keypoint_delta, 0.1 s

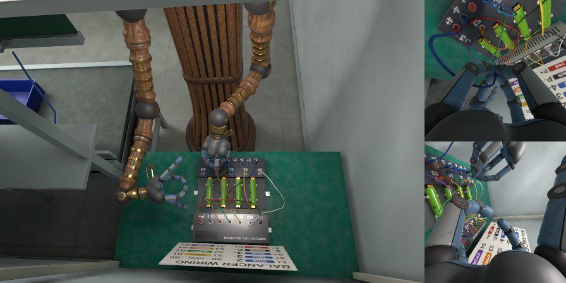R -238 1163 290, 95 21 23, 30 -53 -79, 21, tips 0 -20 163, 145 0 159, 0 21 163, -146 0 158. L -113 1244 407, -14 88 -46, 98 17 2, 6, tips 0 13 178, 12 1 177, -1 -13 178, -14 0 177. Base. Camera 1466, -9 92 39, 99 10 0

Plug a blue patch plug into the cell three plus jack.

R500500500499502504502498497t500499500i502500499m500500500r500500500 L499500509504509521516511515t500486492i479499487m501523486r520500488 B500500500
